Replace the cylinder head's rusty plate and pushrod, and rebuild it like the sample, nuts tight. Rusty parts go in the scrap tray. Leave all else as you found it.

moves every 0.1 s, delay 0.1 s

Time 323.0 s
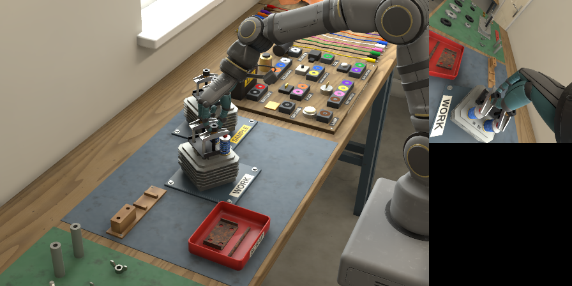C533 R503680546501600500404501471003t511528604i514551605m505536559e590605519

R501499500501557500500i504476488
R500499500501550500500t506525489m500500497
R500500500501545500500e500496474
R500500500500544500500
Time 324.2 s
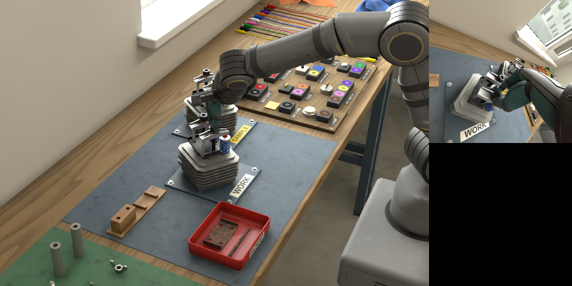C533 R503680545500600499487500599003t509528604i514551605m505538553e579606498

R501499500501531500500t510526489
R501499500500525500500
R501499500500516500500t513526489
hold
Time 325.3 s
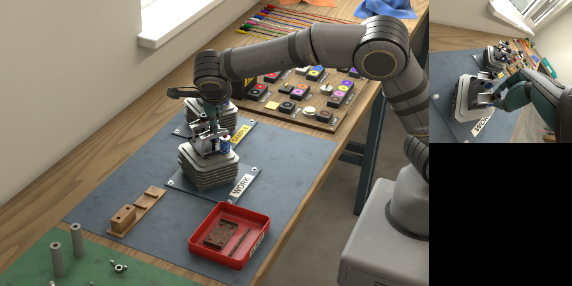C533 R503680546500600500521500598006t506527604i514553605m505538553e572610497

R502484500500498500500t501498500i500501500
R505474498500490500500t502493500i500505500m500500502
R512466496500480500500t503488500i499512499m500500505
R518462493500470500500t504484501i499516500m500498506
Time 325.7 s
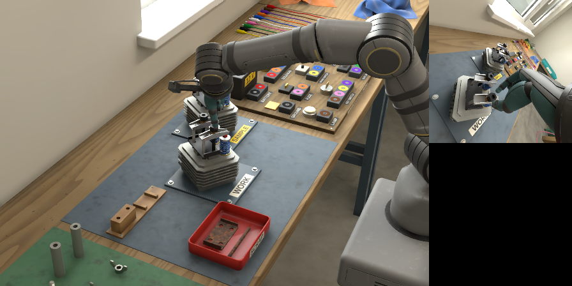C533 R504674545500600500515500599012t508522604i514557606m505537554e578607497

R522464492500464500500t503482500i499518500m500499506
R524467491500460499500t502487500m500500505
R524470491500459500500t502492500
R523474492500461500500
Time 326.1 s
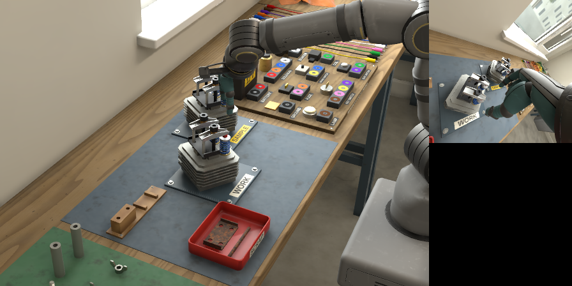C533 R511661542500600500472500596039t511504604i513576606m505536561e599600501

R521479493500464500500m500500501
R516487495500472499500
R511494496500481499500
R505499498500490500500
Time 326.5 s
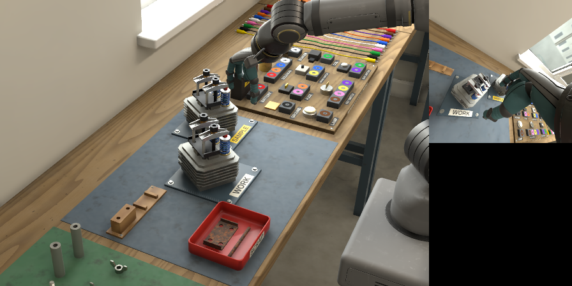C533 R518655539500600500436500577042t513502605i513576605m505537562e614599505

R502500499
hold
hold
hold
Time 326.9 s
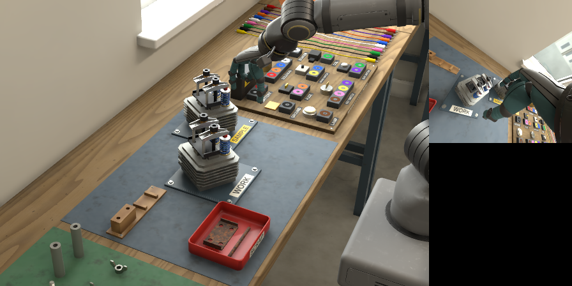C533 R519655538500600500432499573042t513502605i513576605m505537562e616600505

hold
hold
R499500501
hold
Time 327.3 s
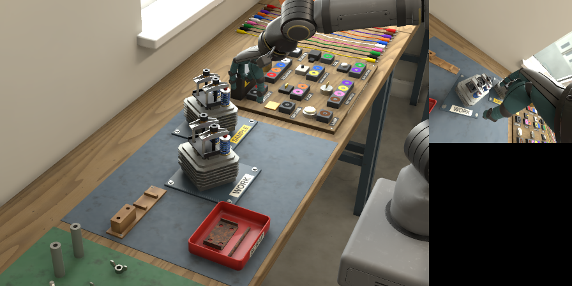C533 R519655538500600500432500573042t513502605i513576605m505537562e615599505

hold
hold
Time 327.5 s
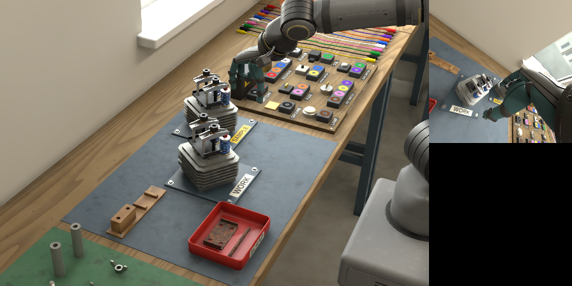C533 R519655538500600500432500573042t513502605i513576605m505537562e615599505

R500500501
done
